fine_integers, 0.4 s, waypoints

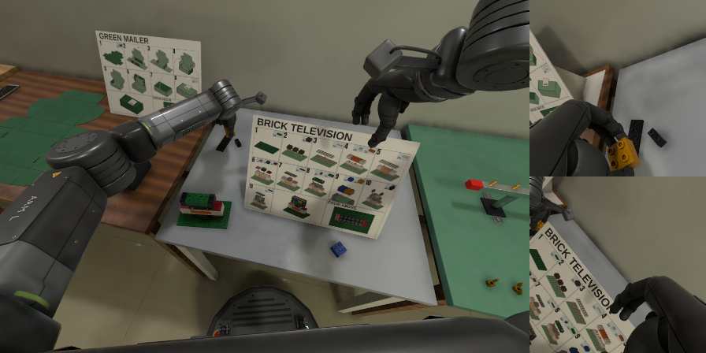R 379 -221 361, -1 0 -100, 100 1 -1, 46, tips 15 16 125, 24 77 125, 6 77 126, -10 40 66, -22 39 60. L 660 76 123, 0 3 -100, -97 -24 -1, 26, tips 15 -26 124, 24 -66 126, 6 -67 125, -10 -41 58, -21 -41 52. Base. Camera 87 -6 634, 58 -4 -81, -7 -100 0
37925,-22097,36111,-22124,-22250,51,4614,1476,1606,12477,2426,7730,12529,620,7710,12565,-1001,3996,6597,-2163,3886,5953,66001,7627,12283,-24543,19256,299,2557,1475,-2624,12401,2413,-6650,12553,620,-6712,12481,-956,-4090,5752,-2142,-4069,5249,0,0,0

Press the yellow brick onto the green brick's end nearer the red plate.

37981,-22181,36102,-22133,-22253,44,4602,1456,1582,12478,2429,7724,12527,665,7762,12523,-1014,3994,6570,-2138,3888,5966,64457,8311,20691,-22837,18829,2117,1086,1802,-5592,11278,2151,-4998,11948,548,-5238,11885,-1057,-4180,5679,-2140,-4157,5070,-10,4,-1
